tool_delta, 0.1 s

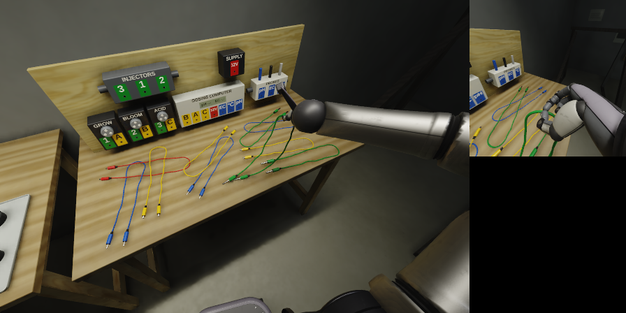R 166 354 488, -38 72 58, 84 0 54, 0, tips 14 31 91, 16 43 92, 5 38 53, -9 36 48. Base. Head -12 48. Camera 602, 0 74 67, 100 0 0

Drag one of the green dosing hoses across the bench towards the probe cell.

R465538525500495500500t501505498i501494496m500500500r500500500
